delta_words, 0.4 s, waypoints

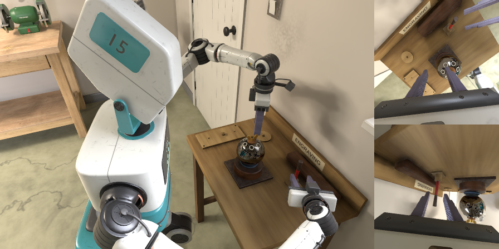R 366 766 613, 17 43 88, -98 0 19, 45. L 240 668 795, 0 100 0, -23 0 -97, 57. Base. Camera 872, -3 63 78, 100 5 0

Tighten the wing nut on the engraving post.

R right 0 L left 21 down 1 near 31 ccw 18 close 1 B500500500
